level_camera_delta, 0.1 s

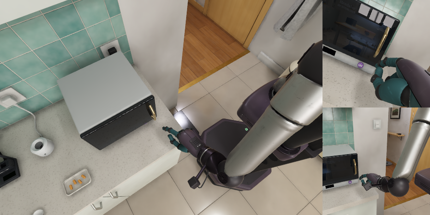R 29 661 190, -46 85 26, -42 -46 78, 0, tips 33 78 94, 29 110 121, 5 40 64, -10 38 59, -22 38 55. Camera 714, -3 89 46, 100 3 0

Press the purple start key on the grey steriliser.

R492511495502497497500t500500500i500500500m500500501r500499501l500500500
